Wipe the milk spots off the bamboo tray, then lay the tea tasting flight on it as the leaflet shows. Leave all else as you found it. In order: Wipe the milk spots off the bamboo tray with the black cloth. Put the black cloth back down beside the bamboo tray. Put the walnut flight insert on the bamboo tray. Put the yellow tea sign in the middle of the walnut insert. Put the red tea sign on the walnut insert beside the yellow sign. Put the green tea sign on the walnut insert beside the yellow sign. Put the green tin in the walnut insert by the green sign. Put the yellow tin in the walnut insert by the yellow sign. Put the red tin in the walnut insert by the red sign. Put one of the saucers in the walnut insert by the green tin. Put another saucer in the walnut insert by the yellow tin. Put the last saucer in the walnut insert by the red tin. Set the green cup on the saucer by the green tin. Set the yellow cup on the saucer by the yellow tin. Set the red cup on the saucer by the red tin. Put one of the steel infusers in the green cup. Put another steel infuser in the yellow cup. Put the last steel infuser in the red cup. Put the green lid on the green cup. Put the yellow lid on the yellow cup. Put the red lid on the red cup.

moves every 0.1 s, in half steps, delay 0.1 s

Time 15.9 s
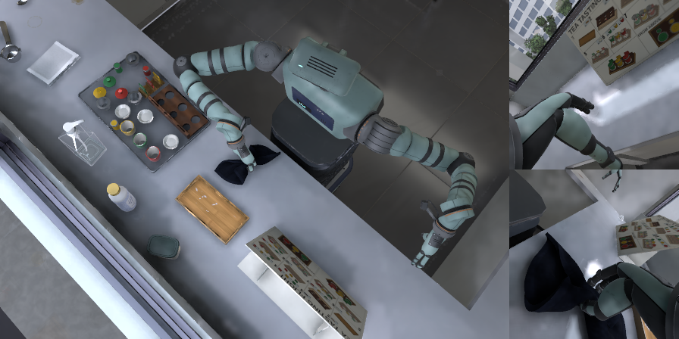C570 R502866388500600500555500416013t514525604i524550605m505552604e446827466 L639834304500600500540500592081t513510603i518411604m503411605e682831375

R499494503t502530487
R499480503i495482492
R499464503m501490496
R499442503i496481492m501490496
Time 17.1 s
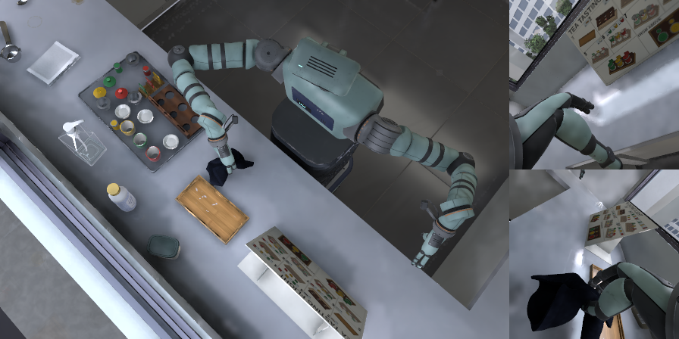C570 R483843377501600500534500406013t511526604i522550605m504553605e444810464 L639834304500600500540500592081t513510603i518411604m503411605e682831375

R413504450499534503500
R413504450499534503500
R416506450499532503500
R418516454499532503500
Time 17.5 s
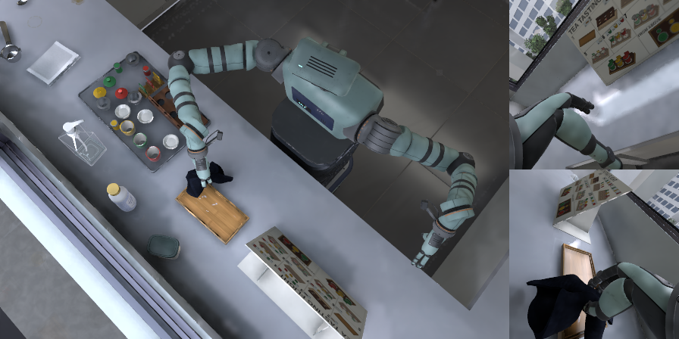C570 R467844366501600501512501401012t509526604i522549605m504553605e444811459 L639834304500600500540500592081t513510603i518411604m503411605e682831375

R427526460498528501500
R446540469498522501500t508530487
R465554481499514503500
R484560493499508503500i495483492
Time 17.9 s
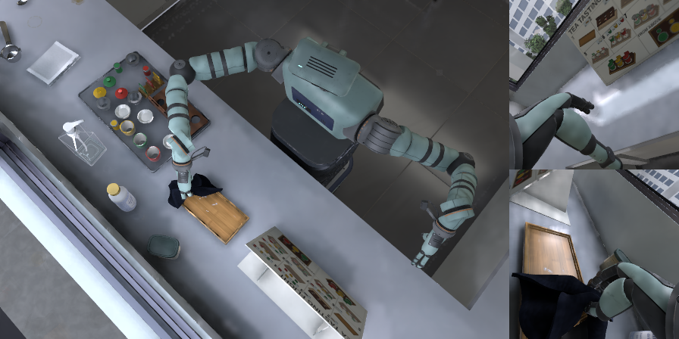C570 R451851356501600501491501400012t507527604i522549605m504553605e446814453 L639834304500600500540500592081t513510603i518411604m503411605e682831375

R495556499
R498542501
R499526503
hold
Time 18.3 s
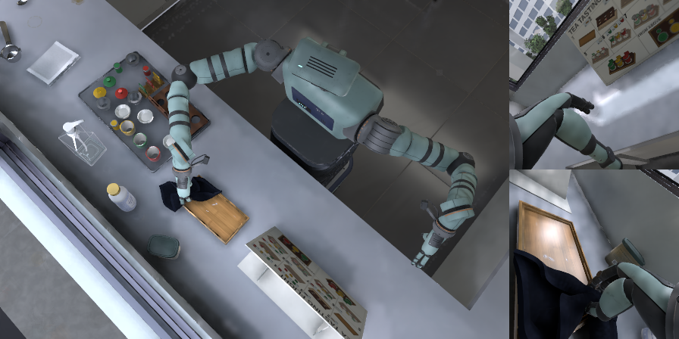C570 R449861356501600501489501401012t506527604i522548605m504553605e446820452 L639834304500600500540500592081t513510603i518411604m503411605e682831375

hold
hold
hold
R510500494
R523500484
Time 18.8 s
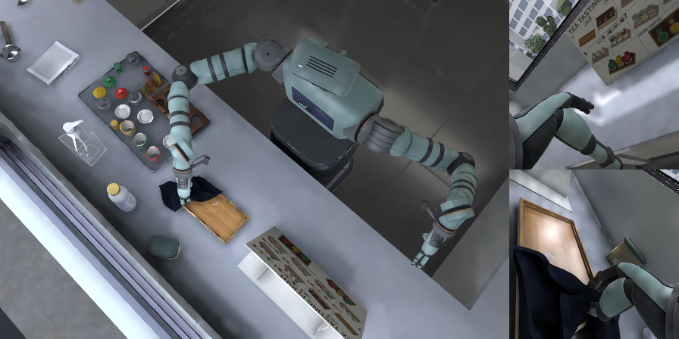C570 R449863356500600500489500401012t506527604i522548605m504553605e446821452 L639834304500600500540500592081t513510603i518411604m503411605e682831375

R536500471
R545500463
R551500460
R550498458
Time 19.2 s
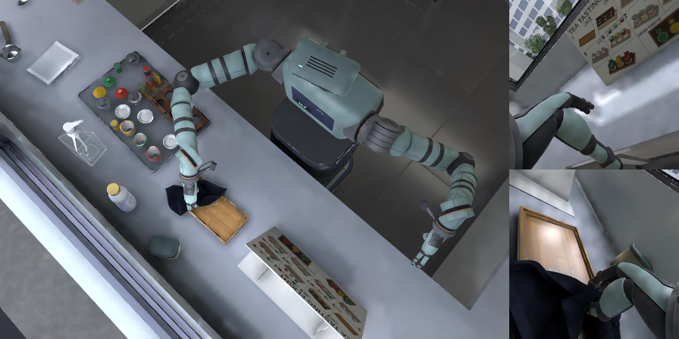C570 R456863350500600501489501401012t506527604i522548605m504553605e448822446 L639834304500600500540500592081t513510603i518411604m503411605e682831375

R550500458
R551500460498500501500
R551500460
R550500458
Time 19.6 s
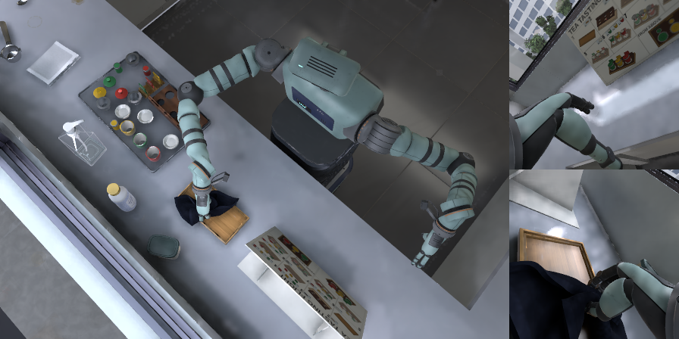C570 R467863340500600500489500401012t506527604i522548605m504553605e453822435 L639834304500600500540500592081t513510603i518411604m503411605e682831375

R550500458
R551500460
R551500472
R551500488
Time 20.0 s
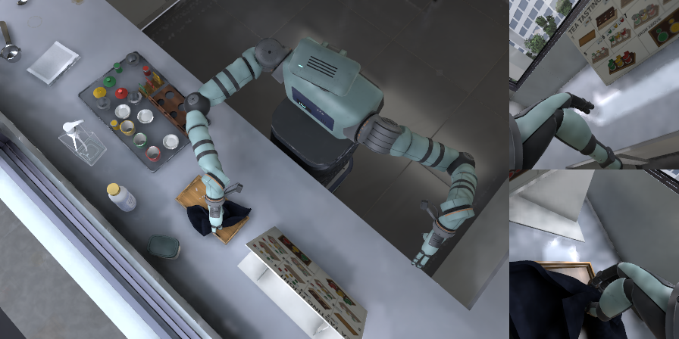C570 R478864330500600500489500401012t506527604i521548605m504553605e459823425 L639834304500600500540500592081t513510603i518411604m503411605e682831375

R548500513
R542500538
R517502551
R488502554
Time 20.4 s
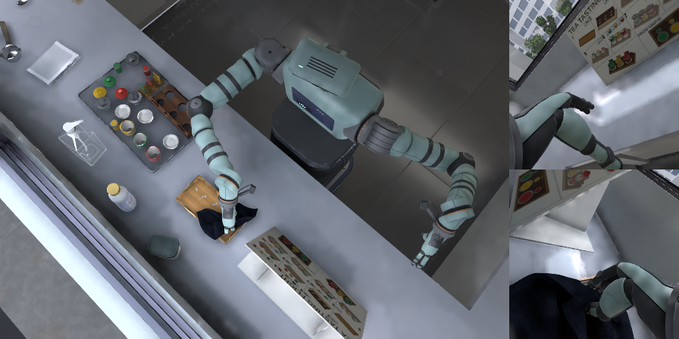C570 R488864332499600500489500401012t506527604i521548605m504553605e460823423 L639834304500600500540500592081t513510603i518411604m503411605e682831375

R466500551
R453502550
R448502550
R446500549
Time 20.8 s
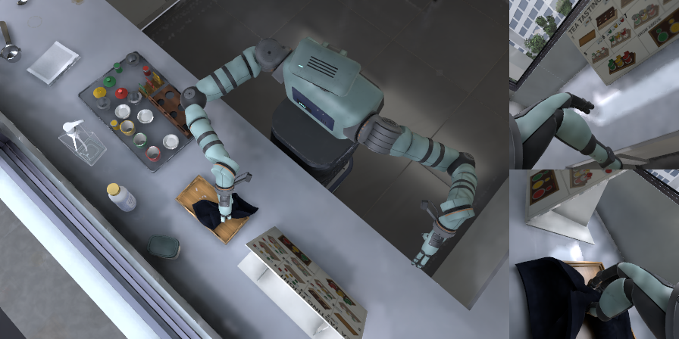C570 R484864341499600499489499401012t506527604i522548605m504553605e454823433 L639834304500600500540500592081t513510603i518411604m503411605e682831375

R446502549
R447502548
R447502548
R447502548
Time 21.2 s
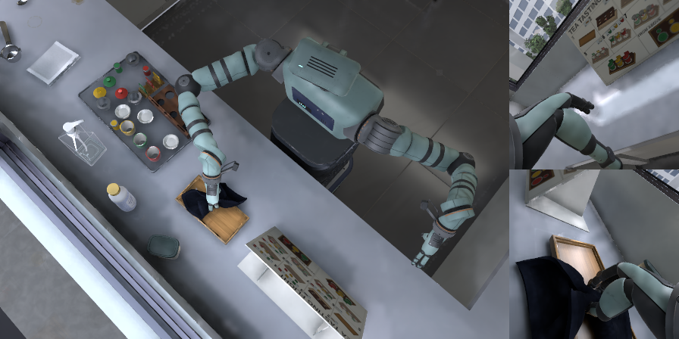C570 R473864350500600499489499401012t506527604i522548605m504553605e449823445 L639834304500600500540500592081t513510603i518411604m503411605e682831375

R446502549
R446502549
R451502532
R456502505
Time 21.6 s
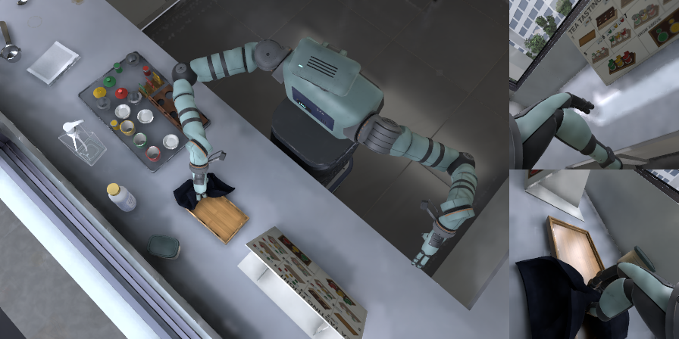C570 R461864361500600499489499401012t506527604i522548605m504553605e446822457 L639834304500600500540500592081t513510603i518411604m503411605e682831375

R478502483
R509502469
R533502459
R547502458
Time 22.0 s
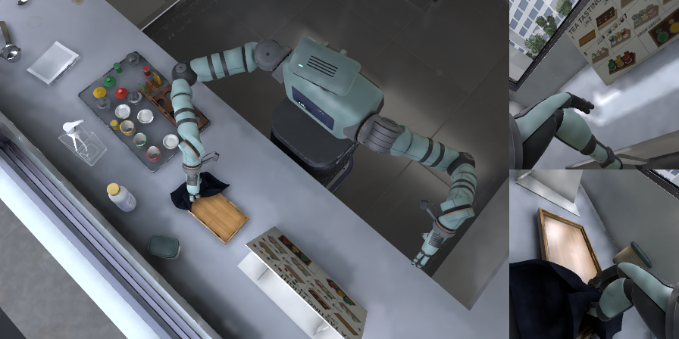C570 R457864359500600500489500401011t506527604i522548605m504553605e446822454 L639834304500600500540500592081t513510603i518411604m503411605e682831375

R550500458
R551500460
R545502475
R537502496
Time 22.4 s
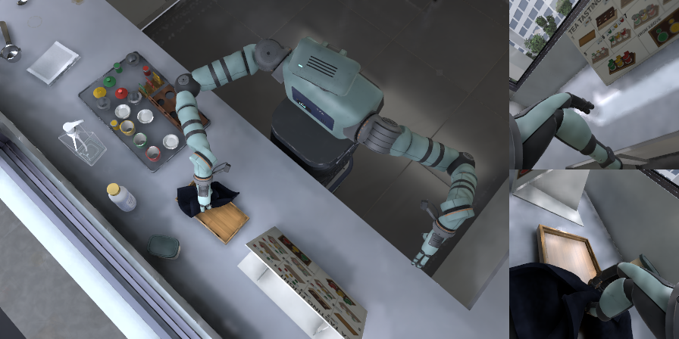C570 R468864348500600500489500401011t506527604i521548605m504553605e449823443 L639834304500600500540500592081t513510603i518411604m503411605e682831375

R514500519
R483500538
R461502547
R451502551
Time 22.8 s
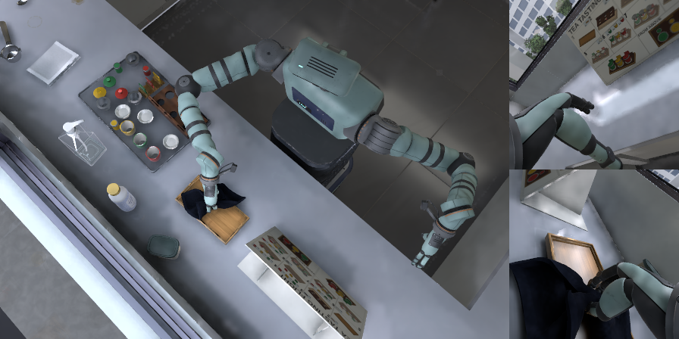C570 R471864350500600500489500401012t506527604i522548605m504553605e449823444 L639834304500600500540500592081t513510603i518411604m503411605e682831375

R448502550
R449502547
R458502539
R469502530
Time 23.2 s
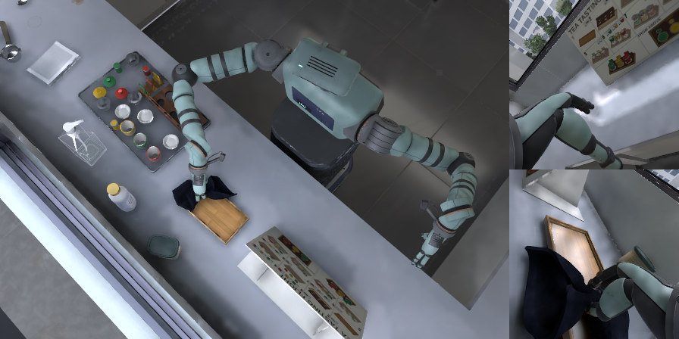C570 R462864359500600499489499401012t506527604i522548605m504553605e446822456 L639834304500600500540500592081t513510603i518411604m503411605e682831375

R481502519
R490502511
hold
hold
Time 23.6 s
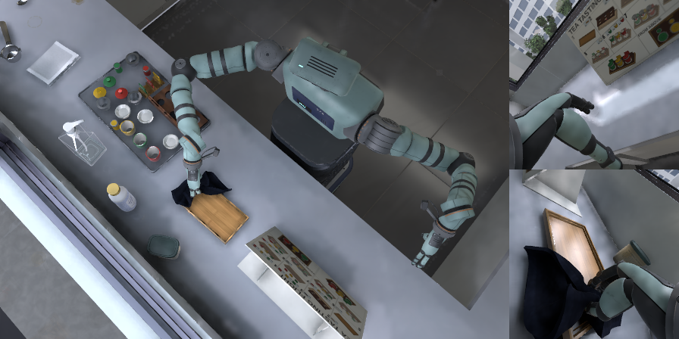C570 R457864363500600500489500401011t506527604i522548605m504553605e445821460 L639834304500600500540500592081t513510603i518411604m503411605e682831375

R498484504
R497466507
R500442507
R507424508500498500500m500488495
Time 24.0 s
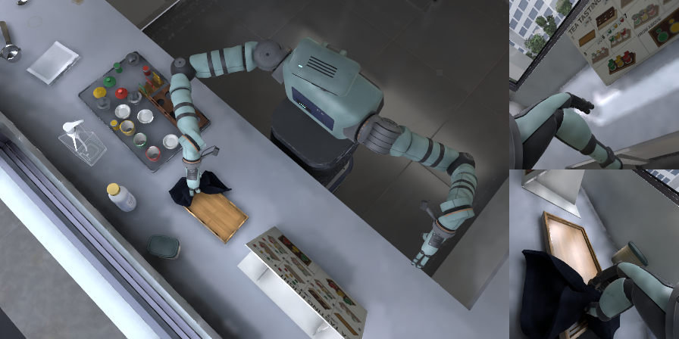C570 R456861364500600500489500401012t506527604i522548605m504553605e445819460 L639834304500600500540500592081t513510603i518411604m503411605e682831375

R523422514500490500500
R541432524500482500500
R561456535502472499500
R579480546502464499500
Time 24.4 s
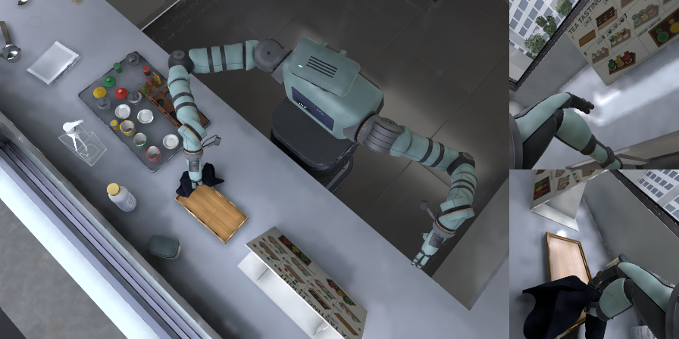C570 R461845366499600500496500400012t507527604i522548605m504553605e444811461 L639834304500600500540500592081t513510603i518411604m503411605e682831375

R587496550502462499500
R589502551501460497500
R592504552501458497500
R591506550502460499500i495482492
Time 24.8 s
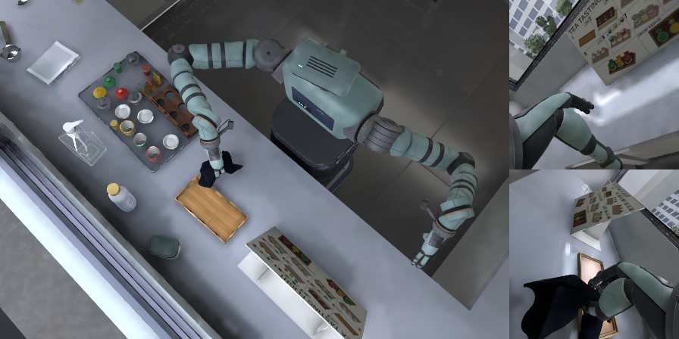C570 R479843376499600500523500403012t509526604i522549605m503553605e444810465 L639834304500600500540500592081t513510603i518411604m503411605e682831375

R582516546502464499500
R569530540501468497500
R549542531501476497500
R531550521501486497500
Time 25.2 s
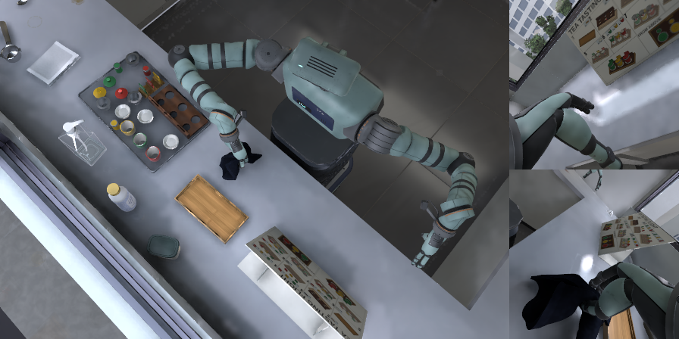C570 R497847386499600500548500412013t511526604i520550606m503552605e444813466 L639834304500600500540500592081t513510603i518411604m503411605e682831375

R516552511500492500500
R508552505500496500500
R502542503
R499528503t504531486
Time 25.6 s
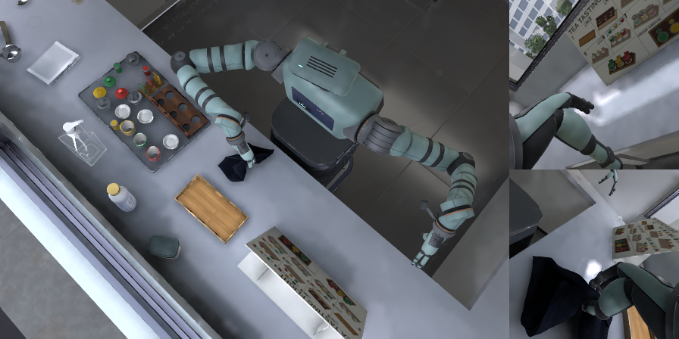C570 R502859388500600500554500416013t512526604i520550606m503552605e445821466 L639834304500600500540500592081t513510603i518411604m503411605e682831375

hold
R502502503
hold
hold
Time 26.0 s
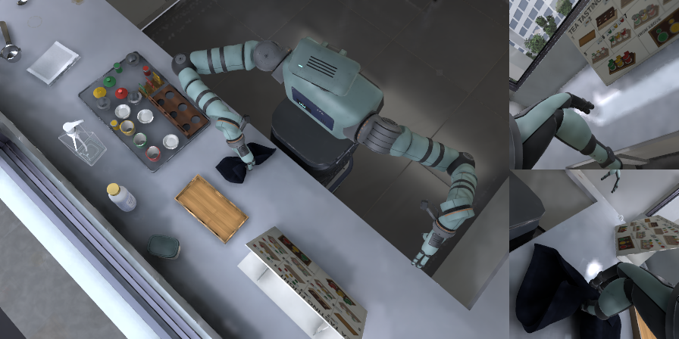C570 R502863388500600500554500416012t512526604i520550606m503552605e445824466 L639834304500600500540500592081t513510603i518411604m503411605e682831375

R499494503t504530487
R498490501t503518494i497492497m500498499
R499490503t501492501i499514501m500515501
R499492503t501473500i499526500m500526500
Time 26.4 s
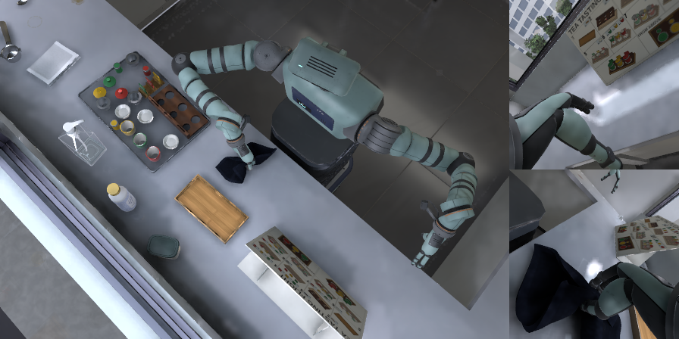C570 R501862388500600500554500416013t512526604i520551606m503553606e445823466 L639834304500600500540500592081t513510603i518411604m503411605e682831375

Rt501469500i499529499m501524500
R501496502t501472498i498524497m501519498
Rt500489499i499510499m500508499
Rt500498499i500501499
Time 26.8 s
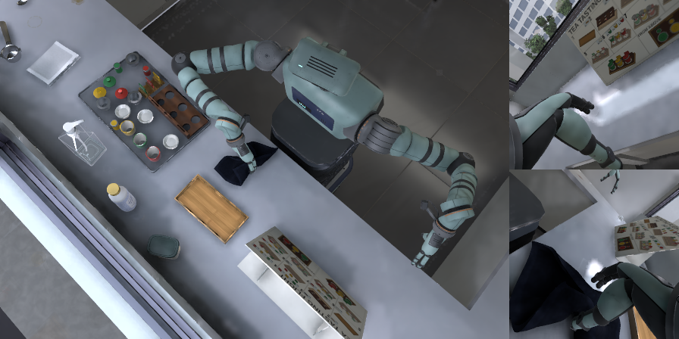C570 R502862388500600500555500416069t513498605i518581606m504579606e445823466 L639834304500600500540500592081t513510603i518411604m503411605e682831375

Rt500502500
R499494503t500502500i500498500
R499484503
R499472503
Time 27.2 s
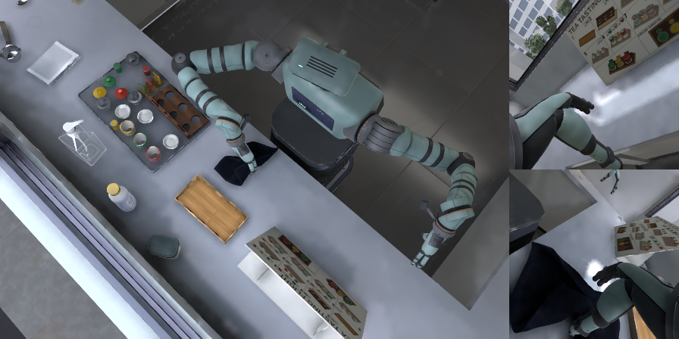C570 R502861388500600500555500416073t513496604i518582605m503582605e445822466 L639834304500600500540500592081t513510603i518411604m503411605e682831375

R499466503
R498464504500502500500t500501500i500498500
R486468504500506500500t500506501i500495501m500498500
R467474508497514499500t500501500i500499500m501500500
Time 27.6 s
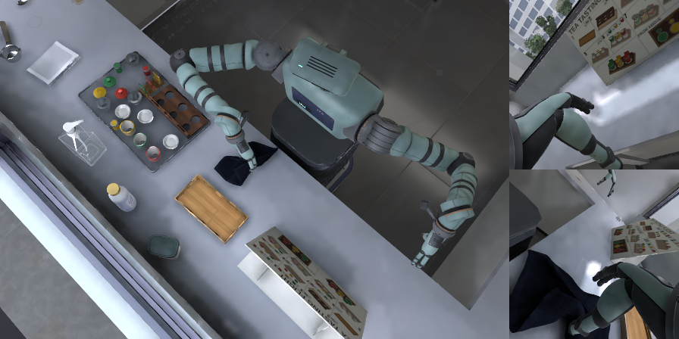C570 R501854388500600500554500416071t513497604i518581605m503582605e444818466 L639834304500600500540500592081t513510603i518411604m503411605e682831375

R439482516496528500500m500498500
R418490524494538501500m500499500
R410496529494542501500
R407496535494544501500
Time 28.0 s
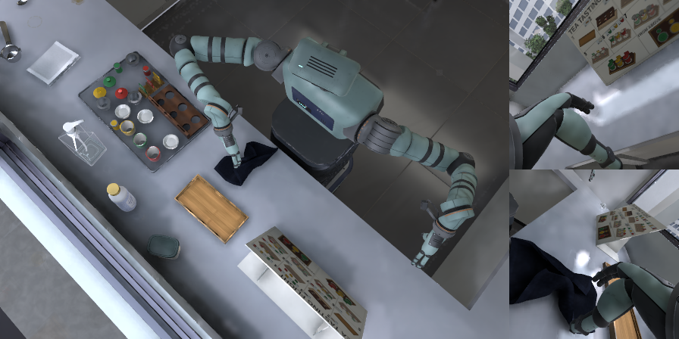C570 R487851392500600497533497406069t513498604i518580605m503580605e444813477 L639834304500600500540500592081t513510603i518411604m503411605e682831375

R407496540494544501500
R410496545494544501500
R414496552494544501500
R418496557494544501500
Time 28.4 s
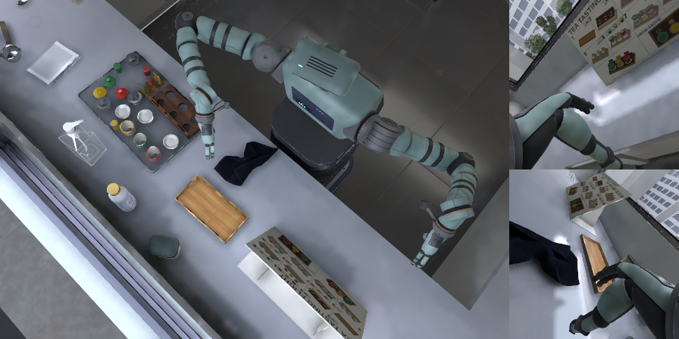C570 R466851400498600493500493400070t513498604i518580605m503580605e449805496 L639834304500600500540500592081t513510603i518411604m503411605e682831375

R423496563494544501500
R427496568495544503500
R430496573497544502500
R437496578496542500500
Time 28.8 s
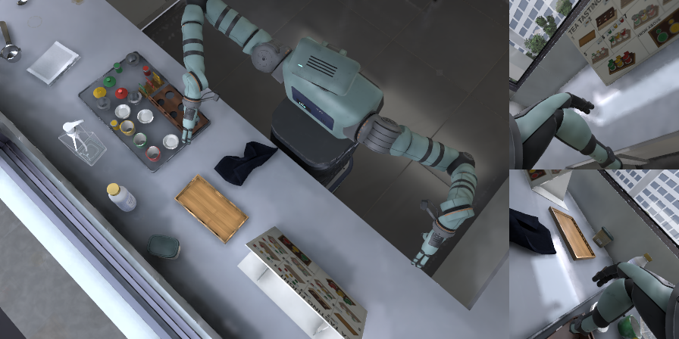C570 R449851414494599490467488406070t513498604i518580605m503580605e460791510 L639834304500600500540500592081t513510603i518411604m503411605e682831375

R441496580494542501500
R445496580494540501500
R455496572496536500500
R464498560498530501500
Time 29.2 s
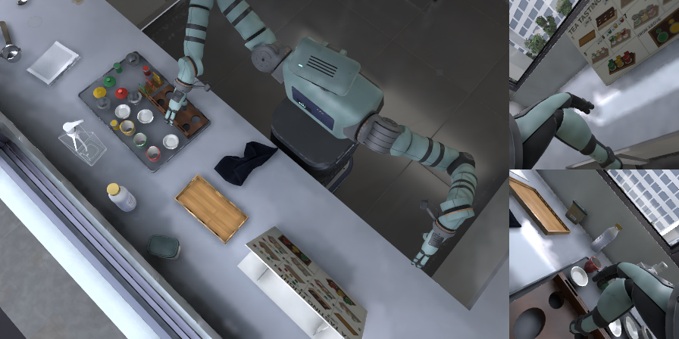C570 R436850431490599487440484421070t513498604i518580605m503580605e472776516 L639834304500600500540500592081t513510603i518411604m503411605e682831375

R477498542498520501500
R486498527498512501500
hold
hold
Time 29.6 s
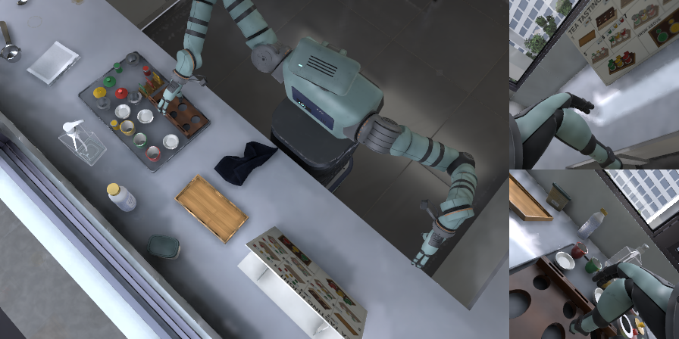C570 R431850439488598487430482430070t513498604i518580605m503580605e478772518 L639834304500600500540500592081t513510603i518411604m503411605e682831375

R501498502
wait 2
R501498502
R499508498
R498520497
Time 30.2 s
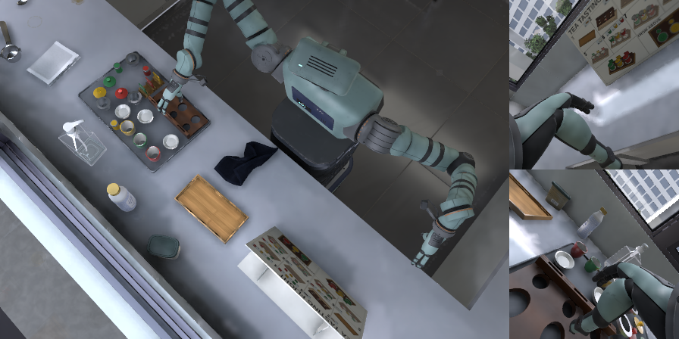C570 R431851439488598488430483430070t513498604i518580605m503580605e478772518 L639834304500600500540500592081t513510603i518411604m503411605e682831375

R497530495
R498538497
R499540498
R501536502t500503500i500496500m500497500
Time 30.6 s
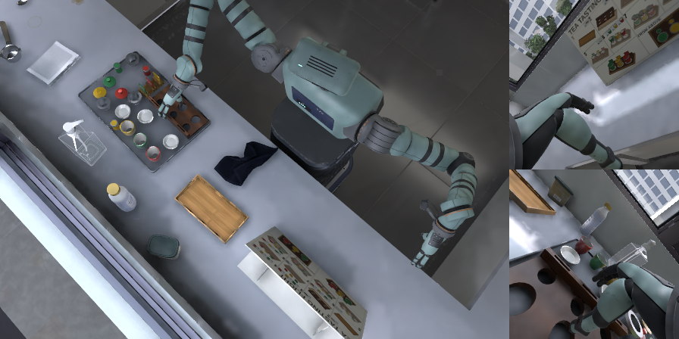C570 R430858438488598487431483430070t513498604i518580605m503580605e473778518 L639834304500600500540500592081t513510603i518411604m503411605e682831375

R501528502i500497500m500499500
R501520502t500512501i500491501m500496500
Rt500503500i500498500
R501500502t500510500i500493500m500496500
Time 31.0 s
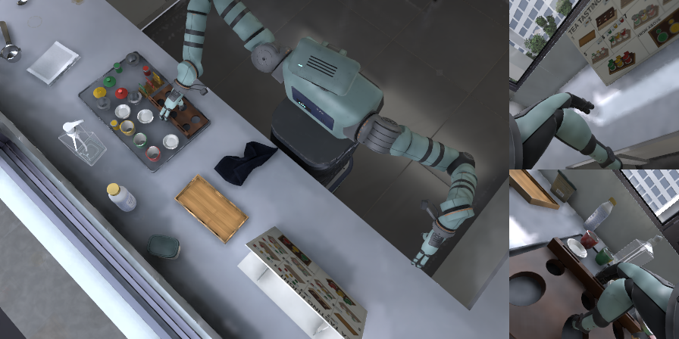C570 R430864438488598487430483430061t513503605i518575606m503578605e469782517 L639834304500600500540500592081t513510603i518411604m503411605e682831375

Rt501518499i500488500m500493500
Rt500499500i500498500m500498500
Ri500501500m500495500
Rt500503500i500498500m500499500
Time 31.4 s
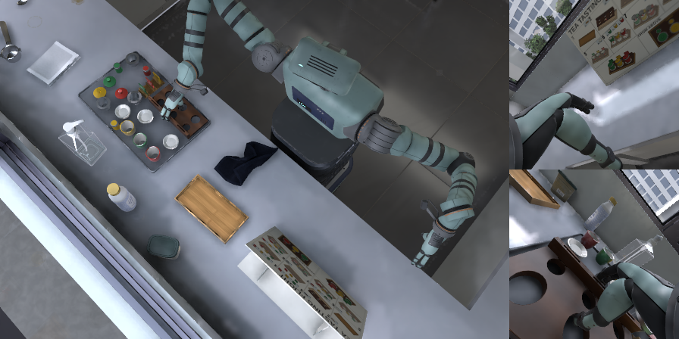C570 R430864438488599488430483430054t513505605i518572606m503573605e469782517 L639834304500600500540500592081t513510603i518411604m503411605e682831374

Rt501515499i500491499m500495499
Rt502526496i499484498m500493498
Rt502529495i499482497m500491498
Rt502529495i499481498m500490499
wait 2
R500480500i500481497
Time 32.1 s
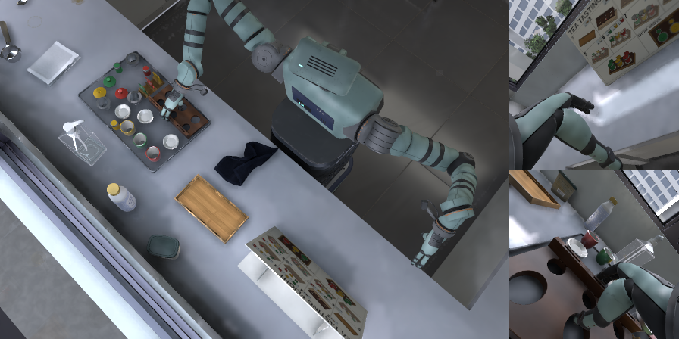C570 R430865438488599488430483430051t513507605i517570605m503571605e469782517 L639834304500600500540500592081t513510603i518411604m503411605e682831375

R499460498
R503438486
R505424469
R509438441
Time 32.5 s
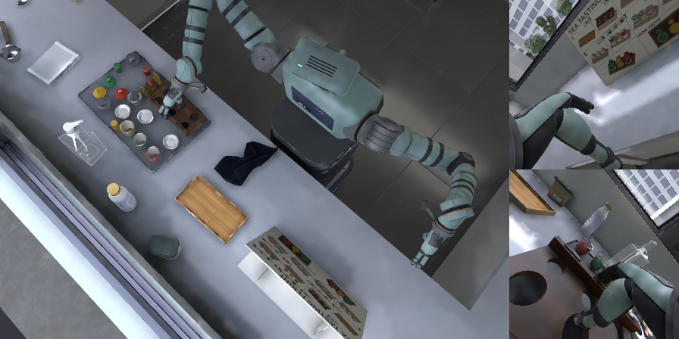C570 R430857436488598488430483430051t513507605i518570605m503571605e472779518 L638833304500600500540500592081t513510603i518411604m503411605e682831375

R511464418500498500500
R512486404
R515496397500498500500
R519496397e426590423
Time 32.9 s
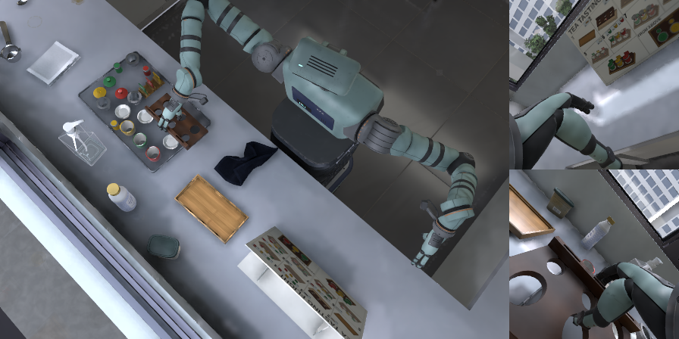C570 R433849419488599488431483430051t513507605i518570605m503571605e462788512 L639834304500600500540500592081t513510603i518411604m503411605e682831375

R525496398498498501500
R531496397
R533498400498498501500
R536498401
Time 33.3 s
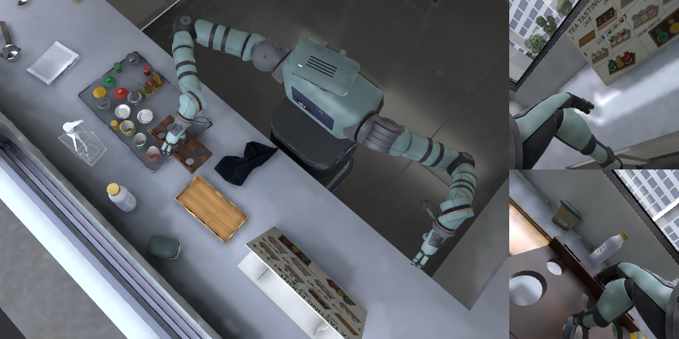C570 R438849394489599488432484429051t513507605i518570605m503570605e448806493 L639834304500600500540500592081t513510603i518411604m503411605e682831375

R539500402498498501500
R541500402
R543498406498498501500
R547498408498496501500
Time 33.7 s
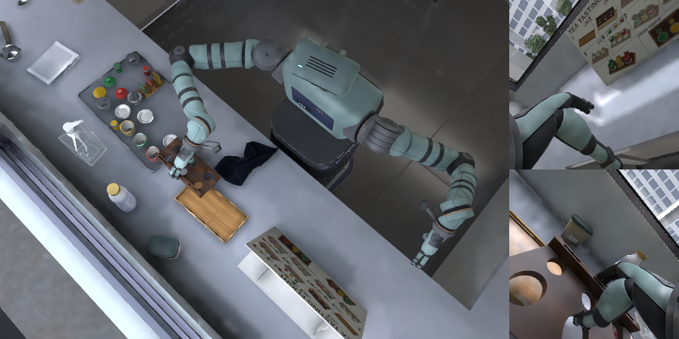C570 R447850372489599488433484428051t513507605i518570605m503570605e444816468 L639834304500600500540500592081t513510603i518411604m503411605e682831375

R551498411
R554500411
R554502416498498501500
R548512429
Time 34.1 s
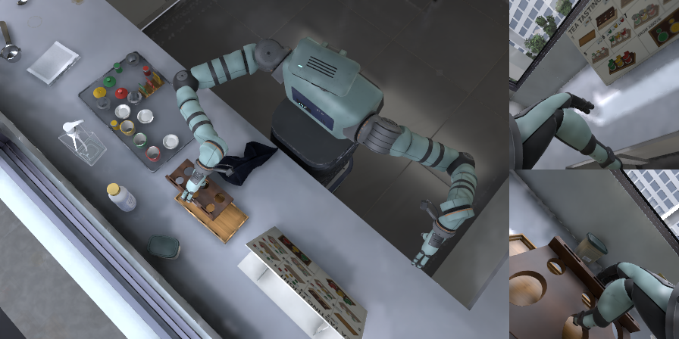C570 R458850351489599488434484427051t513507605i518570605m503570605e448819445 L639834304500600500540500592081t513510603i518411604m503411605e682831375

R535522446
R520524471
R506522491e507508489
R500512500
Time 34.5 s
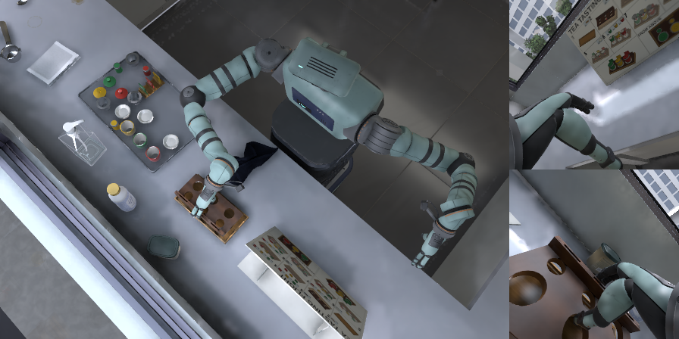C570 R465855341489599488435483426051t513507605i518570605m503570605e454822432 L639834304500600500540500592081t513510603i518411604m503411605e682831375

R499502503
hold
hold
hold
hold
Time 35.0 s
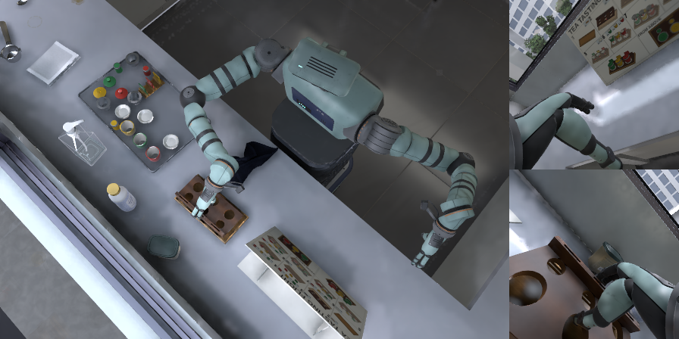C570 R465857341489599487435483426051t513507605i518570605m503570605e454823432 L639834304500600500540500592081t513510603i518411604m503411605e682831375

hold
R502498503498500501500
R504502502493500504500
R507504500491498505500
R507504500492498502500
R504506502496500500500
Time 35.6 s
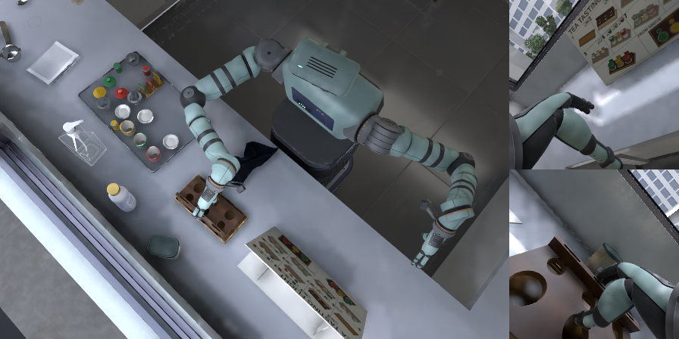C570 R465858340486598484436479427051t513507605i518570605m503570605e454824433 L639834304500600500540500592081t513510603i518411604m503411605e682831375

R500508504
R500508504
R498504504
R494500506
